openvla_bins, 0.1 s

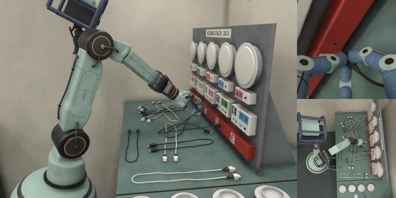R 247 62 1101, 80 54 25, -58 80 16, 5, tips 0 -7 142, 12 4 144, -11 5 144. Base. Camera 1252, -4 -96 -29

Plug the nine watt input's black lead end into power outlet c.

130 128 128 127 131 131 3 128 128 128 128 128 128 128 128 128 128 128 128
